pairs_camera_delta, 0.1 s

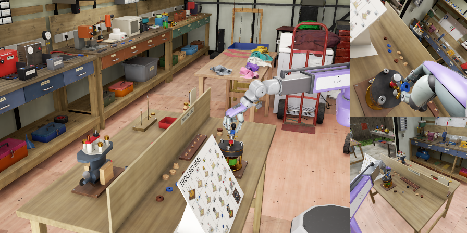R 276 65 1815, 0 93 37, -100 3 -7, 20, tips 15 29 122, 24 65 123, 6 64 123, -8 31 78, -18 32 70. Base. Camera 907, 0 -93 -36

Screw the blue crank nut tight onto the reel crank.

position x=+0 y=+1 z=-1 rotation rx=-0.6 ry=+7.9 rz=+3.2 grip=-18 thumb thumb_x=+2 thumb_y=+14 thumb_z=-4 index index_x=-1 index_y=-6 index_z=-2 middle middle_x=+0 middle_y=-4 middle_z=-2 ring ring_x=+0 ring_y=+0 ring_z=-3 little little_x=+1 little_y=-1 little_z=-4 | base forward=+0 left=+0 turn_left=+0.0
